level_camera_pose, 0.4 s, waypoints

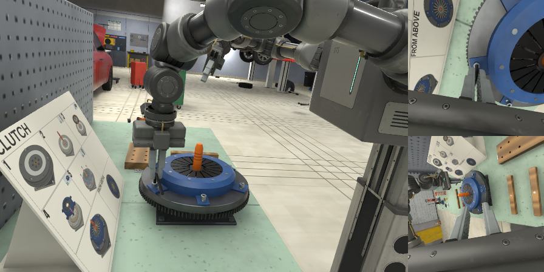R 15 87 1064, -25 58 -77, -15 77 63, 24. L -80 283 599, -1 100 4, 95 0 31, 6. Base. Camera 406, 3 29 96, 99 -12 0
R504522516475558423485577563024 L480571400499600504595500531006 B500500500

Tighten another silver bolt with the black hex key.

L480567400499600504595500532000
